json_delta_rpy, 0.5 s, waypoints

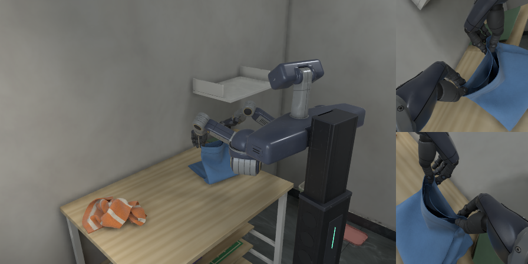R 581 -76 983, 11 6 -99, 87 48 13, 0, tips 19 43 124, 23 56 127, 8 53 126, -12 47 121, -27 49 110. L 580 57 983, 10 -7 -99, -86 49 -12, 0, tips 16 -44 124, 22 -53 127, 7 -52 126, -12 -47 122, -28 -49 109. Base. Camera -707 950 1735, 76 -51 -39, -57 -82 -3

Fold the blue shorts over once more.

{"right": {"position": {"x": 60.6, "y": -4.7, "z": -45.0}, "rotation": {"roll": 1.2, "pitch": -3.0, "yaw": -0.2}, "thumb": {"thumb_x": 1.6, "thumb_y": 38.5, "thumb_z": -23.4}, "index": {"index_x": -4.3, "index_y": -28.7, "index_z": -13.3}, "middle": {"middle_x": -2.9, "middle_y": -13.7, "middle_z": -7.7}, "ring": {"ring_x": 0.0, "ring_y": -0.2, "ring_z": -0.1}, "little": {"little_x": 0.1, "little_y": 0.5, "little_z": 0.0}}, "left": {"position": {"x": 60.0, "y": 3.6, "z": -45.6}, "rotation": {"roll": -1.1, "pitch": -3.3, "yaw": 0.4}, "thumb": {"thumb_x": 5.1, "thumb_y": -38.2, "thumb_z": -24.1}, "index": {"index_x": -3.0, "index_y": 26.1, "index_z": -13.0}, "middle": {"middle_x": -1.9, "middle_y": 11.8, "middle_z": -6.1}, "ring": {"ring_x": 0.0, "ring_y": -0.8, "ring_z": 0.0}, "little": {"little_x": 0.0, "little_y": -0.7, "little_z": 0.0}}, "base": {"forward": -0.1, "left": 0.1, "turn_left": 0.0}}
